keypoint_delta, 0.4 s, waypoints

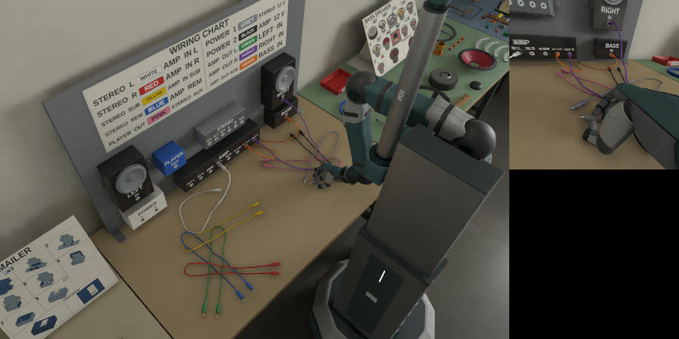R 235 1329 1036, -59 80 -13, -23 -1 97, 1, tips 18 34 106, 18 57 108, 6 43 69. Base. Camera 1326, 0 77 64, 100 0 0

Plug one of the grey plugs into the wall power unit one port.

R507507499482486507486487499t499501500i501498500m500500501 B500500500
